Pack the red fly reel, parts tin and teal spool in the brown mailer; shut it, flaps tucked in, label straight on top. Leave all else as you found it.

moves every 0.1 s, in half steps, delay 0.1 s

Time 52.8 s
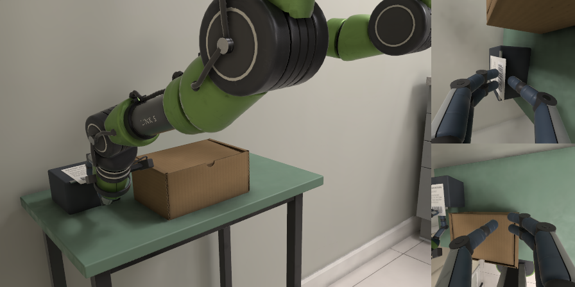C516 R488554500463593511571520568016t500483645i512516646m488516646e583506444 L434578457454534582517594470012t500516645i512486646m488487647e511506360

Lt500496500i500504500m500505500
Lt500496500i500505500m500505500
Lt500496500i500505500m500505500
Lt500496500i500505500m500505500
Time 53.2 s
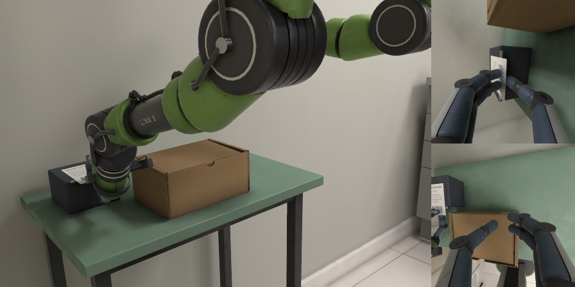C516 R489554499463592511571520568016t500483645i512516646m488516646e583506445 L433577457454534582517594470003t500511645i512491647m488492647e511506360

L502498498t500496500i500505500m500500499
L502492498t500495500m500500499
L502482500t500498499i500502499m500504498
L502456500t500494497i500505497m500508497
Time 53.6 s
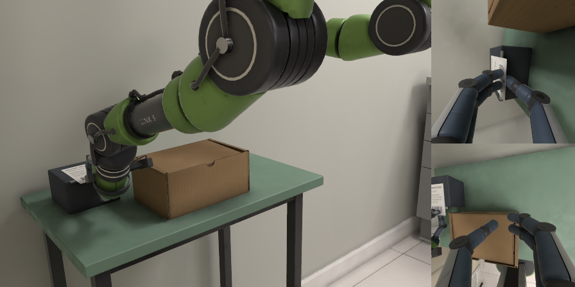C516 R489554500463592511571520568016t500483645i512516646m488516646e583506445 L433576457454534582517594470000t500508646i512493647m488492647e512506360

L502434500t500491495i500508496m500511497
L502410498t500491495i500508496m500508497
L506396498t500490495m500507498
L518386501
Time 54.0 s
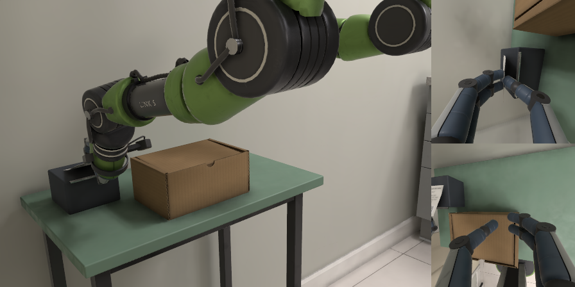C516 R489554500463592511571520568016t500483645i512516646m488516646e583506444 L434563457454534582517594470000t500508645i512494646m488496646e515506357

L537390507
L572420519
L604456529
L627484533
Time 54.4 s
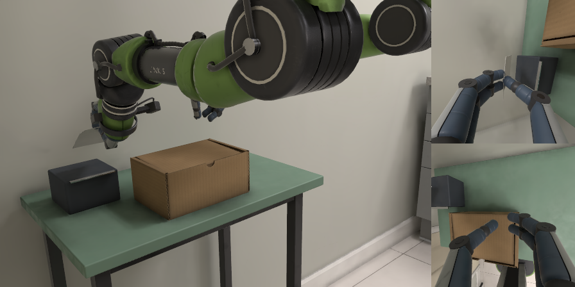C516 R489554500463592511571520568016t500483645i512516646m488516646e583506445 L444549460454535582517594470000t500508645i512494646m488496646e519506351

L637498532
L639502534
L639502534
L637502534
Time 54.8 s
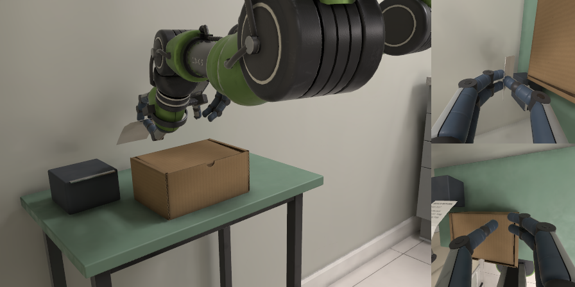C516 R489554499463592511571520568016t500483645i512516646m488516646e583506445 L467549466453534581517594470000t500508645i512494646m488496646e519506345

L631502531
L594502521
hold
hold
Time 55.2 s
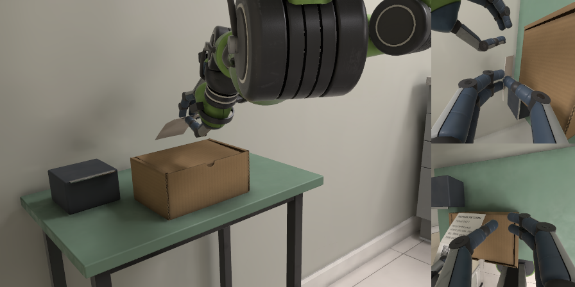C516 R489554500463592511571520568016t500483645i512516646m488516646e583506445 L484549471453534582517594470000t500508645i512494646m488496646e517506345

hold
L502498498500502500500
hold
hold
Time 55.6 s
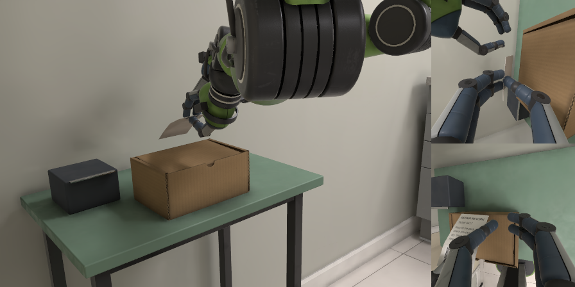C516 R489554500463592511571520568016t500483645i512516646m488516646e583506445 L484549471454534582517594470000t500508645i512494646m488496646e517506345

R500498494 L502518498500498500500
R493500486500500498500 L502534496500496500500
R477500464 L505544490500496500500
R459500437 L511544485
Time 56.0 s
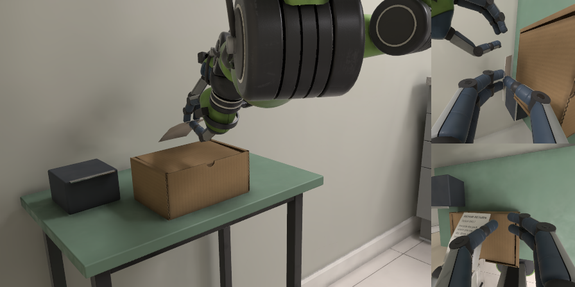C516 R487554498464593510571520568016t500483645i512516646m488516646e583506444 L484553470453534581517594470000t500508645i512494646m488496646e516506345

R446504412 L513542483493498492500
R441510398 L513538483485500487500
R447524406 L509532487476500480500
R460540423 L505528492472500476500
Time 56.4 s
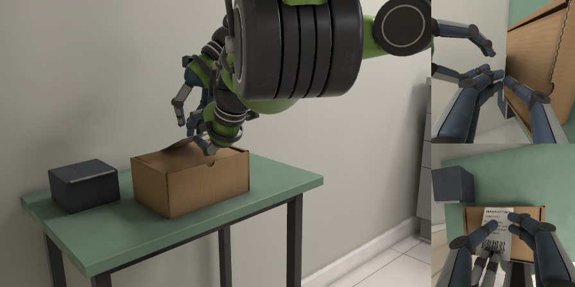C516 R478556482465593511571519568016t500483645i512516646m488516646e583506442 L486561468454543578523591464000t500508645i512495646m488496646e516506346

R478552451 L504524498470500474500
R494558472 L502518500470500474500
R503554490 L502512500479500481500
R508546497
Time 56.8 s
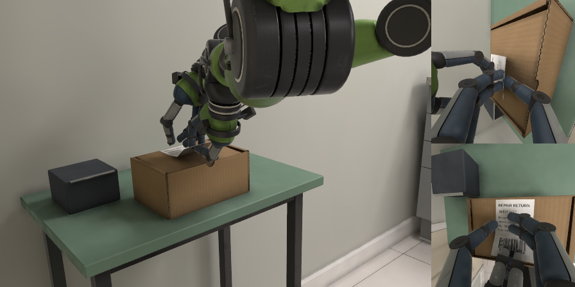C516 R475565476465593511571519568016t500483645i512516646m488516646e583506442 L486565467462560570535579451000t500508645i512495646m488496647e516506352

R506528500
Rm500504502
R504516496m500506504
Rm500508505
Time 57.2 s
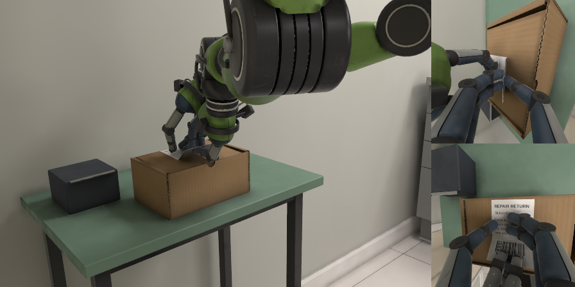C516 R476567477464593511571519568013t500483645i512516646m488510643e583506442 L487565467463562569537578449000t500508645i512494646m488496647e516506354

Rm500509506
Rm500510506
Rm500512507 L502496498t500495498i500503499m500503499
Rm500513507 L502494498t500499500i500501500m500501500
Rm500514507 L502492498t500502500i500498500m500498500
Rm500516507 Lt500503500i500497500m500497500
Rm500517507 L504496498t500503500i500496500m500496500
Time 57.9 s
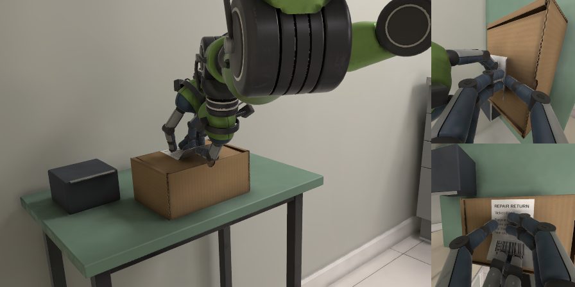C516 R476567477464593511571519568013t500483645i512516646m488511644e583506442 L487565467463562569537578449000t500510646i512494646m488495647e516506354

Rm500518508 L504498496t500505499i500493500m500491500
Rm500519508 L504498496t500506499m500492500
Rm500520508 L504496494t500505499i500495501
Rm500521508 L506496494t500503499
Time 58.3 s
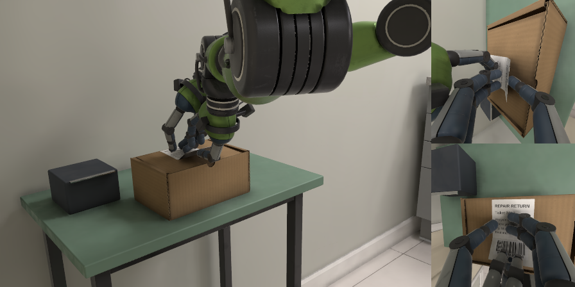C516 R475567477464593511571519568014t500483645i512516646m488511645e583506442 L487565467463562569537578449011t500517646i512488646m488488647e516506353

Rm500522507 L505498492
Rm500523507 L505498492t500499499i500499500
Rm500524507 L505498492t500498499
Rm500525507 L505496492t500497499
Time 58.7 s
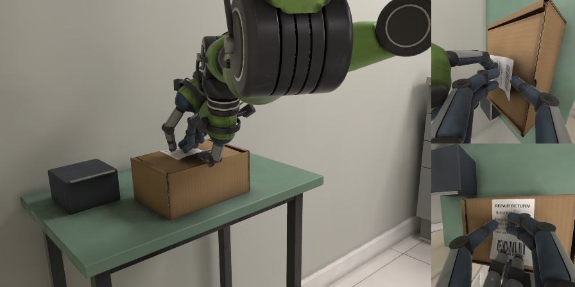C516 R475567476464593511571520568014t500483645i512516646m488511645e583506442 L487565467463562569537578449018t500521646i512486647m488485647e516506353

Rm500526507 L507496491
Rm500527507 L507496491t500497499
Rm500528507 L507496491t500497499
Rm500528507 L507496489
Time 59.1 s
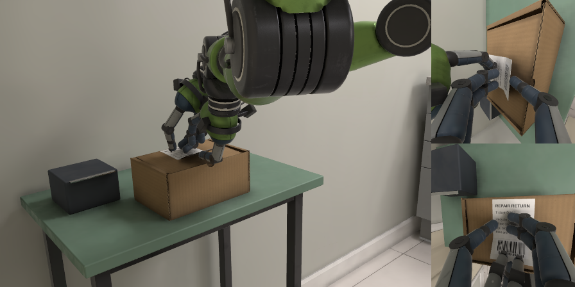C516 R475567476464593510571520568014t500483645i512516646m488512645e583506442 L488565466462562569536578449017t500519646i512485647m488485647e516506352

Rm500529507 Lt500497499
L507498489
Rm500530507
L507498489
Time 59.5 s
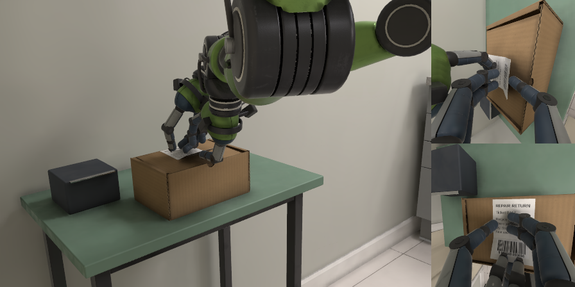C516 R475566476464593510571520568014t500483645i512516646m488512645e583506442 L488565465463562569537578449015t500517645i512485647m488485647e516506351

Rm500531507 L504498494t500499500
L502500498
Rm500531506 L502500500
L502500498
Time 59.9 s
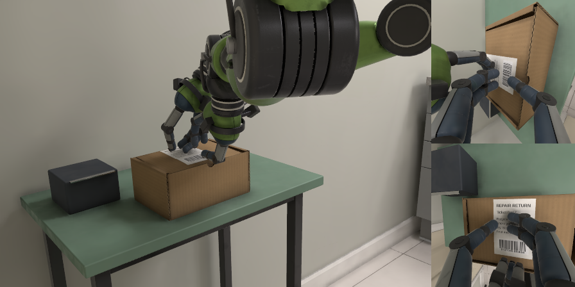C516 R475566476464593511571520568015t500483645i512516646m488513646e583506442 L489564464463562569537578449013t500516645i512485647m488485647e516506350

Rm500532506 L502500498
L502500496
Rm500533506 L504500496
L506500494
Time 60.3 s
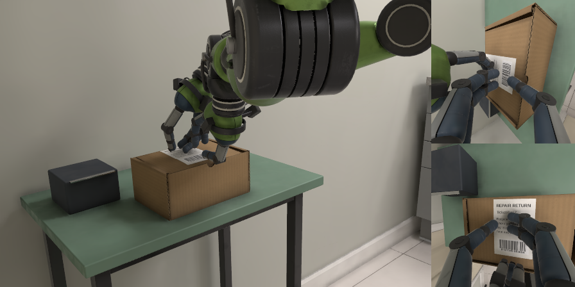C516 R475566476464593511571520568015t500483645i512516646m488514646e583506442 L490564463463562569537578449013t500516645i512485647m488485647e516506349

Rm500533506 L509500491
Rm500534506 L513500485
L517500481
L517500481
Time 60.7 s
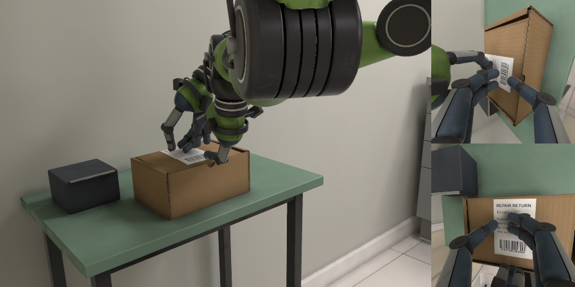C516 R475566476464593511571520568015t500483645i512516646m488514646e583506442 L491564461462562569536578449013t500516645i512485647m488485647e517506347

Rm500535505
hold
hold
Rm500535505
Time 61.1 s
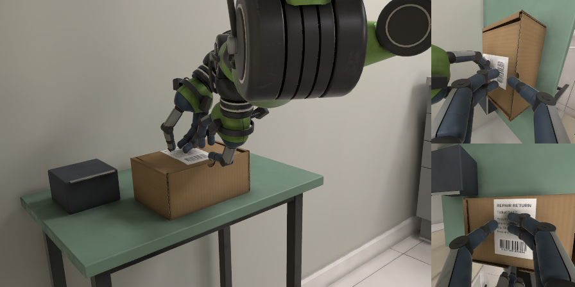C516 R475566476464593511571520568015t500483645i512516646m488515646e583506442 L493564459462562569537578449013t500516645i512485647m488485647e517506345

hold
hold
hold
L500502502
hold
L500502502
L500502502
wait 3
R506506504 L493498482t500509501i500491500m500491500
R505492512 L481494463t500517501i500483500m500483500
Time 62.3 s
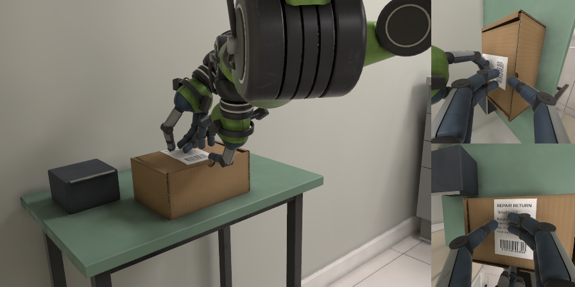C516 R475566476464593511571520568015t500483645i512516646m488515646e583506442 L493564459463562569536578449014t500516645i512485647m488485647e517506345

R499488548 L460488441500496496500t500525500i500476500m500477500
R494494581 L437480430503492490500t500527500i500473500m500473500
R493508575m500518502 L416472426509484481500t500524500i500475500m500475500
R495522542m500508501 L403468431512476473500t500516500
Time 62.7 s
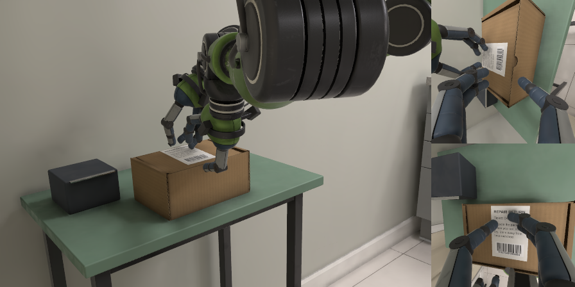C516 R474564484464593510571520568026t500483645i512516646m488536650e578506445 L485562449463563568541577451066t500543646i512460647m488460647e521504336

R480526503m500502501 L396464443514470467500m500491499
R460526475m500499501 L393464456516468465500t500503499
R443526460m500494501 L398470471516468465500
R440526450m500485501 L411474482514470465500
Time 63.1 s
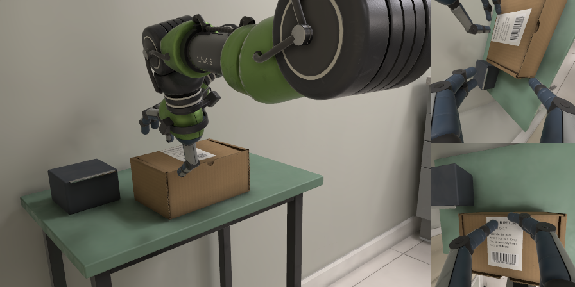C516 R471564485466593512572517568030t500483645i512516646m488545649e575505447 L469556440464564568562571466090t500554646i512447647m488448647e528504340

R468528440m500476500 L441480482514472467500
R505528435m500471499 L472486476512474469500
R543528457m500466498 L498488468512476471500
R564526491m500464495 L509486463510476473500
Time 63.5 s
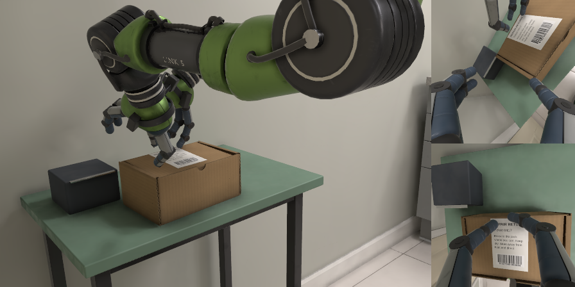C516 R466565477467593514571515568026t500483645i512516646m488536649e576505444 L459553436466566567579559482090t500554645i512447647m488447646e529504344

R572520523m500472495 L513484463512476473500
R569512535m500484496 L513486463512476473500
R563504513498498506500m500495499 L512488465512478473500
R551500482500498506500m500501501 L512488467510478475500
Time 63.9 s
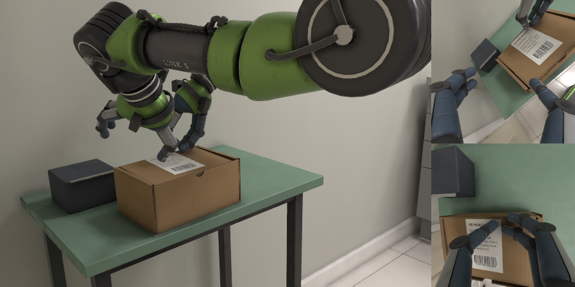C516 R477568480465593511571519568008t500483645i512516646m488501643e584506441 L461550430467566567589546498090t500554645i512447647m488447646e535503343

R519500455505494510500m500512503 L508492475507484483500
R482498443507492516500m500514503 L505494486
R456498441511490519500m500515503
R452502441512490521500m500512503
